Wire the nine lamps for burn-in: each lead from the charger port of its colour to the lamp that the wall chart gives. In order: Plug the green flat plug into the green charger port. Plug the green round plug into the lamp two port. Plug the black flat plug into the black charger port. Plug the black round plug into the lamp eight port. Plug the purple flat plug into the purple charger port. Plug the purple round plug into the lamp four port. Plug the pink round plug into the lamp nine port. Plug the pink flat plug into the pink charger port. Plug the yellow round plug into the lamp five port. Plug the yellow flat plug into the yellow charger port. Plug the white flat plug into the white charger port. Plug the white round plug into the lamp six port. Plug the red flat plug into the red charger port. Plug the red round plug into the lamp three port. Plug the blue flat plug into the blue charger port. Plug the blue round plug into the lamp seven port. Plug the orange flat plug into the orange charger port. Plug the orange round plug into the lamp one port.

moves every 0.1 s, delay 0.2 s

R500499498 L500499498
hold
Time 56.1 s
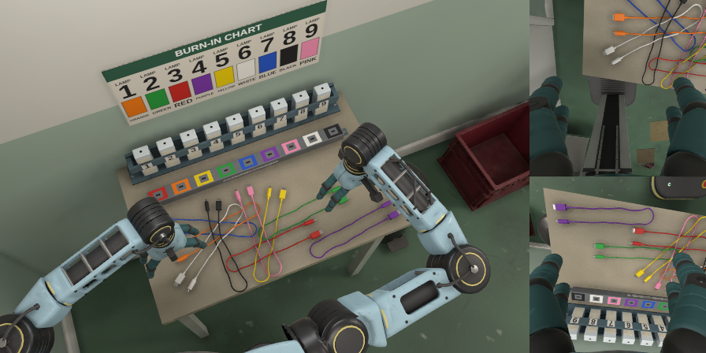C566 R543767360500600499415499448112t519434631i519566631m481566631r481434631e589735303 L442766319500600500585500553112t519566631i519434631m481434631r481566631e388721266

hold
hold
R499499499 L499500499
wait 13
R499499498t500501500i500499500m500499500r500501500 L497499497t500499500i500501500m500501500r500499500
R495499496t500512500i500488500m500488500r500512500 L484499492t500488500i500512500m500512500r500488500
R490499494 L467499485
R484499492t500511499i500489499m500489499r500511499 L447500477t500489500i500511500m500511500r500489500
R480499491t500511499i500490499m500490499r500510499e496501507 L435500472t500489500i500511500m500511500r500489500
R481499491t500512496i500489498m500489498r500511498e496503507 L436500472t500489497i500511499m500511499r500489499
R484499492t500513489i500488492m500488492r500512492 L447500477t500489493i500511495m500511495r500489495
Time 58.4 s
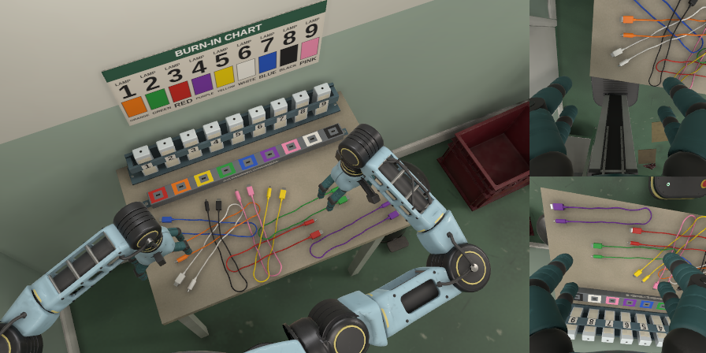C566 R541767359500600499415500447092t519446631i519554631m481554631r481446631e589735304 L434766316500600500585500553093t519554631i519445631m481445631r481555631e381721260

Rt500518482i500486486m500486486r500514486 L467499485t500485485i500511488m500511488r500488488
R496500497t500514485i500484483m500484483r500516483 L484499492t500485483i500516482m500516482r500483482
Rt500510489i500487486m500487486r500513486 Lt500488487i500514485m500514485r500486485
Rt500508494i500490490m500490490r500510490 L498500498t500492491i500511488m500511488r500490488
Rt500508497i500491494m500491494r500509494 Lt500492496i500509493m500509493r500492493
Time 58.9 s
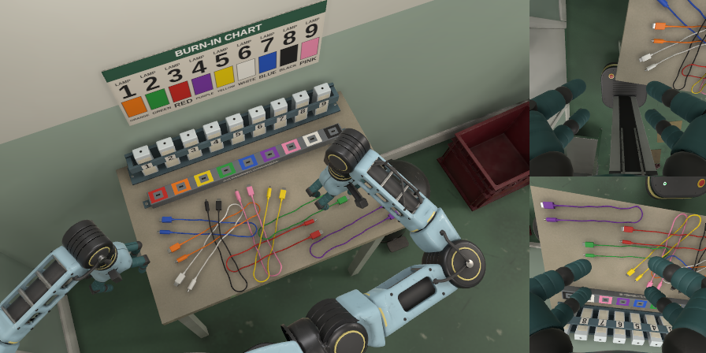C566 R535766356500600499415500448049t519470615i519535619m481535619r481465619e587735306 L414766308500600500585500553053t519532618i519463622m481463622r481536622e369722247

Rt500503499i500491497m500492497r500509497 Lt500495498i500508496m500508496r500492496
Rt500504500i500497499m500497499r500503499 Lt500496499i500503498m500503498r500497498
R500499498t500501499i500499499m500499499r500501499 Lt500497500i500504499m500504499r500496499
R500498497t500504498i500496497m500496497r500504497 L500499498t500498499i500503498m500503498r500497498
Rt500501500i500499500m500499500r500501500 L500499497t500496497i500508496m500508496r500492496
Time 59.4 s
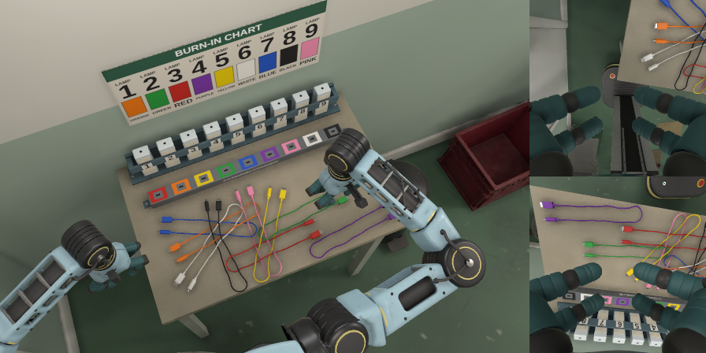C566 R535767356500600499415500447026t519480609i519521609m481522609r481479609e587735306 L414766308500600500585500553027t519521609i519478609m481478609r481522609e369723247

Rt500502499i500496498m500496498r500504498 L499499497t500498499i500502499m500502499r500498499
Rt500504498i500493497m500493497r500507497 Lt500496499i500505498m500505498r500495498
Rt500499501i500500501m500499501r500500501 Lt500501502i500498502m500498502r500502502
Lt500502502
hold
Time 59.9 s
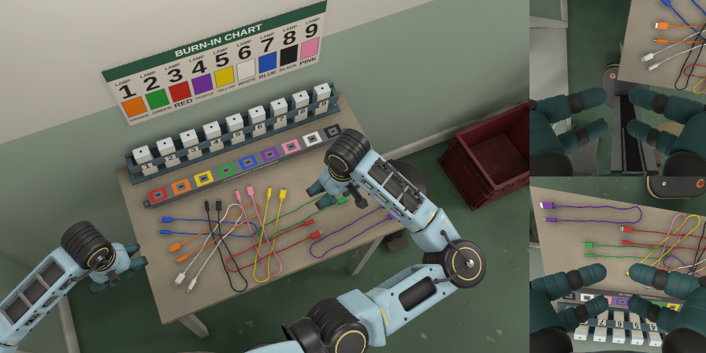C566 R535766356500600499415499447016t519484607i519516607m481516607r481484607e587735306 L414766307500600500585500553017t519516607i519483607m481483607r481517607e369722246

R499497498m500502501 L500497499
R499491498e500491501 L500491499e500492501
R499481498e500481501 L500482498e500483500
R500472499e499474501 L500473498e500475500
R500467498e499470502 L500467498e501470500
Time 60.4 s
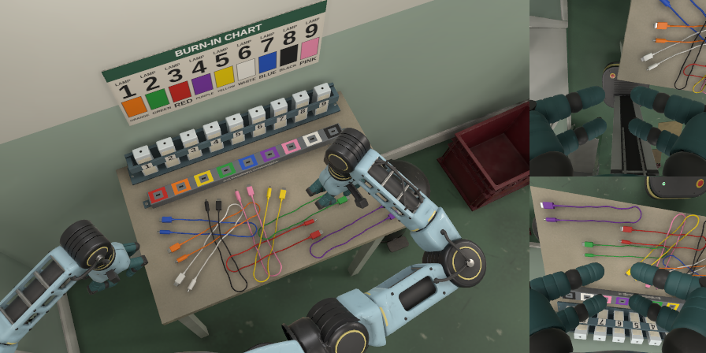C566 R535765356500600499415499447022t519481609i519519609m481519609r481481609e587735306 L414765308500600500585500553022t519519609i519481609m481481609r481519609e369722246

R500469498e499473502 L500469498e501472501
R500473498e499474501 L500473499e501475501
R500475499e499474501 L499475499e500476501
R500478499e500473499 L499479499e500476500
L499486498e499483499
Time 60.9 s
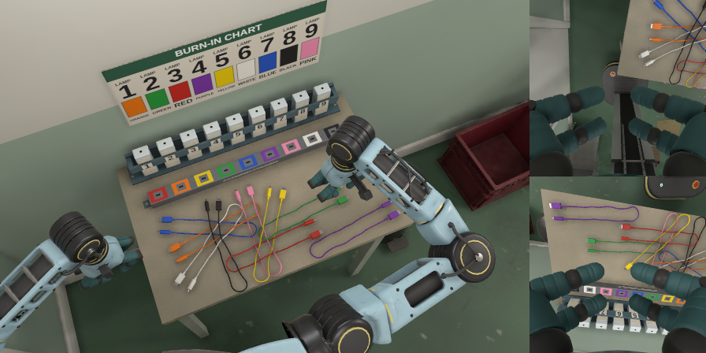C566 R535753356500600499415499447022t519481609i519519609m481519609r481481609e587724306 L414753307500600500585500553022t519519609i519481609m481481609r481519609e369711246

hold
L500498498
R499498499
hold
hold
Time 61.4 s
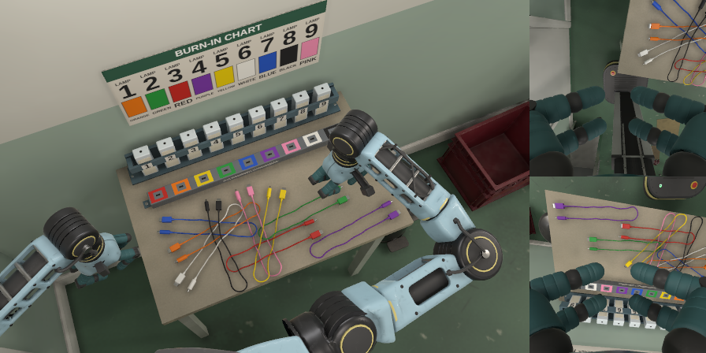C566 R535749356500600499415499448022t519481609i519519609m481519609r481481609e587718306 L414749307500600500585500553022t519519609i519481609m481481609r481519609e369705246

hold
hold
L504501497500499497500
L511503494498499493500
L521505490496497486500
L532506485493496479500e498521499
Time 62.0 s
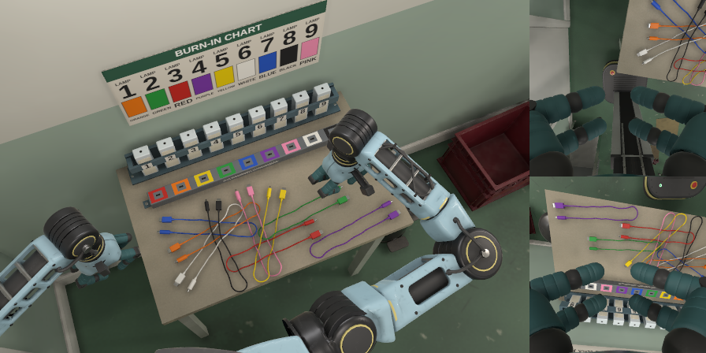C566 R535749356500600499415499447022t519481609i519519609m481519609r481481609e587717306 L415749307501600500585499553022t519519609i519481609m481481609r481519609e369705246

L541505481490494472500e498531497
L549501476486492466500e498537495
L554493473482489459500e499543492
L556482471478486454500e500548488
L553469471473484449500e502553483
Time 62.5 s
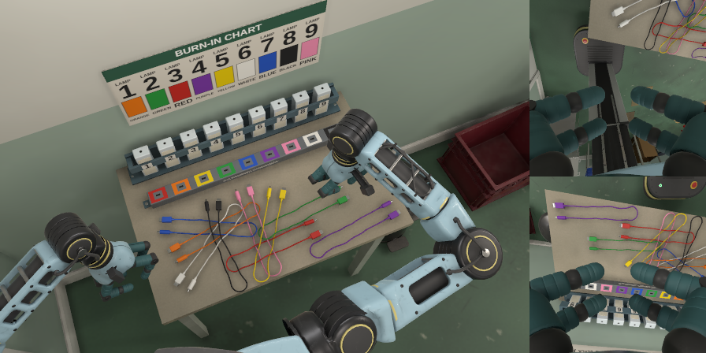C566 R535749356500600499415499447022t519481609i519519609m481519609r481481609e587717306 L430750301535593489577479561022t519519609i519481609m481481609r481519609e368714246

L544455473468483445500e504556477
L530443477463482441500e507559470
L511433484458482439500e511560464
L487429492453483437500e514559457
L464429501450484435500e519557452
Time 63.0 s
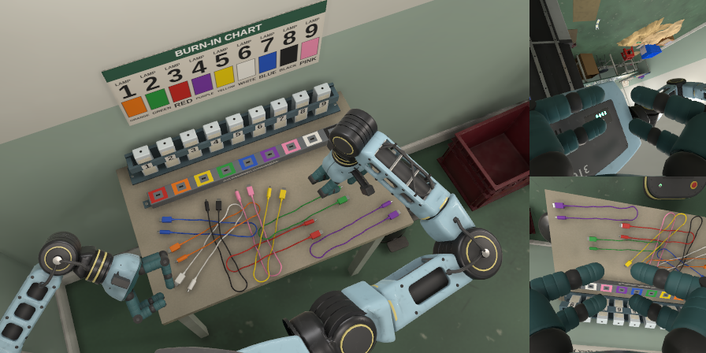C566 R535749356500600499415499447022t519481609i519519609m481519609r481481609e587717306 L451734290590538477537467587022t519519609i519481609m481481609r481519609e369734239

L444437511449486433500e525555449
L426450520448487431500e532552447
L410471526448489429500e538548445
L395496527448491428500e542542441
L386523523449493428500e545534438
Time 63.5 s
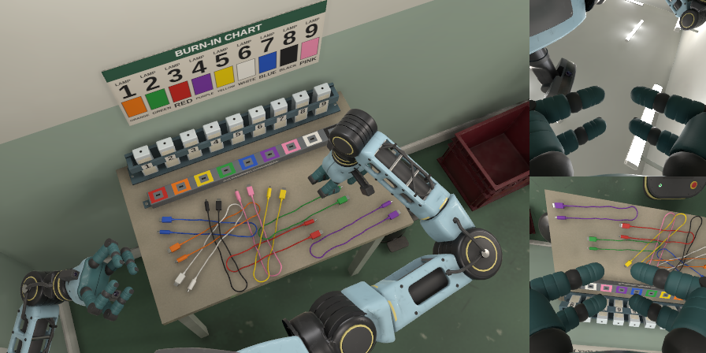C566 R535748356500600499415499448022t519481609i519519609m481519609r481481609e587717306 L433705294583444506505518598022t519519609i519481609m481481609r481519609e376756220

L383549514452496429500e547525436
L388571501456497430500
L398587488460498432500
L411597475464497435500
L427600464469497438500
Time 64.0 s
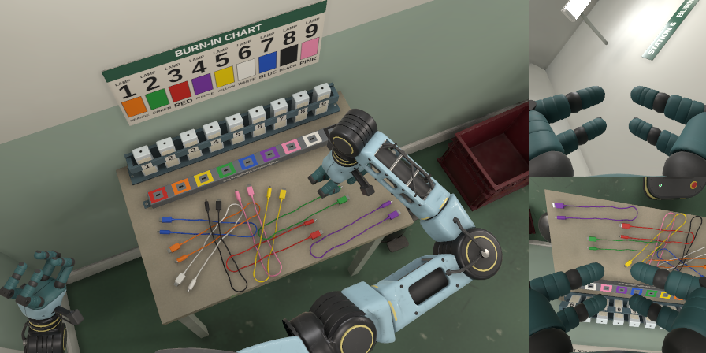C566 R535748356500600499415499447022t519481609i519519609m481519609r481481609e587717306 L387718302507422562541559570022t519519609i519481609m481481609r481519609e392768195

L442598455474496442500
L457591449478496447500
L469582447481496453500
L479570449485496459500e528479465
L487558453488495465500e524480471
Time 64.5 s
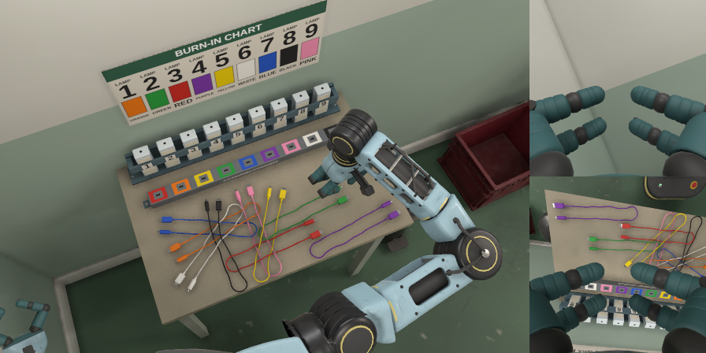C566 R535748356500600499415499447022t519481609i519519609m481519609r481481609e587717306 L359758288458470586580533550022t519519609i519481609m481481609r481519609e408764172

L492546459490495471500
L496534466492496478500
L498523475495497484500
L499514484
hold
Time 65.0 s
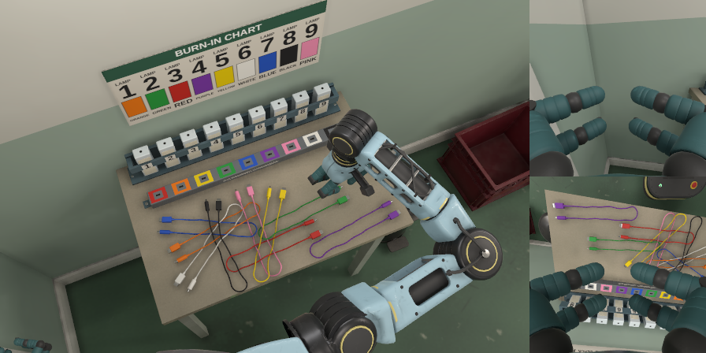C566 R535748356500600499415499447022t519481609i519519609m481519609r481481609e587717306 L354779271448504585586504552022t519519609i519481609m481481609r481519609e416756160

hold
L500501499500500499500
hold
hold
hold
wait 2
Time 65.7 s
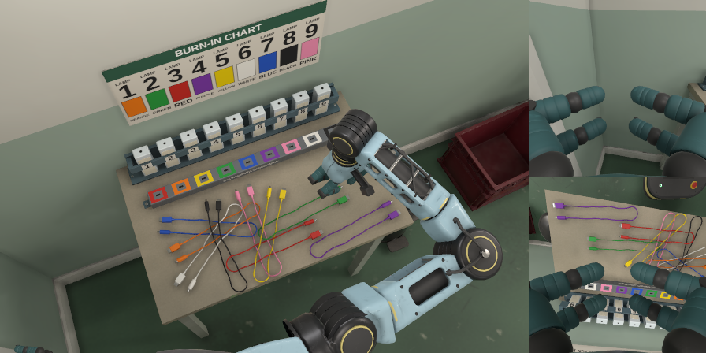C566 R535748356500600499415500447022t519481609i519519609m481519609r481481609e587717306 L354782268448508585585500552022t519519609i519481609m481481609r481519609e418754158

L500500500
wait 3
R500500499
R498504501501504502500
R495513504502511506500
R491524508503521511500
R486535513504532518500
R481545517504544524500
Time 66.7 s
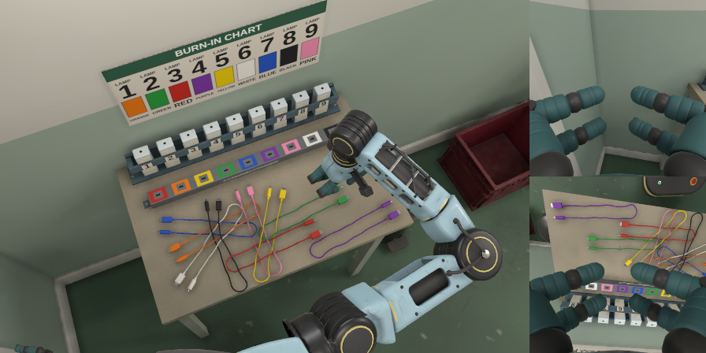C566 R534750356498600500413498451022t519481609i519519609m481519609r481481609e588718306 L354782268448508585585500552022t519519609i519481609m481481609r481519609e418754158

R477552519503554531500
R474555519500562538500
R472555518497567544500
R471550515493570551500e500542451
R471543511490570556500e496541448
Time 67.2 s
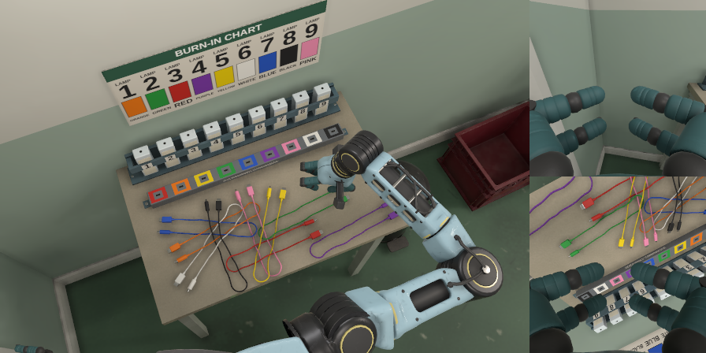C566 R526768364469594514406468509023t519481609i519519609m481519609r481481609e590727297 L354782268448509585585500552022t519519609i519481609m481481609r481519609e418754158

R472534505487568562500e492538446
R475524500485563565500e488536445
R480513494485556567500e484533447
R484504490486549567500e482529450
R489497486488541563500e481524456
